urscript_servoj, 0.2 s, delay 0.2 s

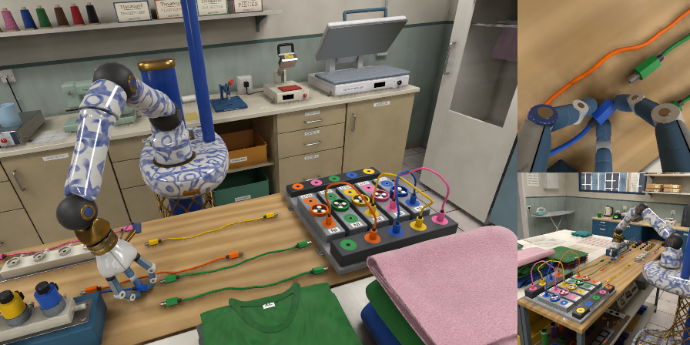R joints 17 52 -6 84 25 52 -64, 570 -123 17, 2 27 -96, 89 43 14, 22, tips 0 -17 146, 20 11 147, -16 9 146. Torso joints 584. Base. Camera 1168 51 612, -85 21 -48, 28 96 -7
servoj([0.2959, 0.9059, -0.0961, 1.4608, 0.4307, 0.9028, -1.1107])
rq_move(215)
set_thumb([0.000, -0.017, 0.146])
set_index([0.020, 0.011, 0.147])
set_middle([-0.016, 0.009, 0.146])
set_torso([0.584])
set_base([0.000, 0.000, 0.0000])

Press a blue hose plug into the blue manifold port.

servoj([0.3430, 0.8980, -0.0465, 1.5340, 0.6198, 0.8572, -1.0751])
rq_move(221)
set_index([0.016, 0.009, 0.146])
set_middle([-0.015, 0.008, 0.146])
set_base([0.000, 0.000, 0.0004])
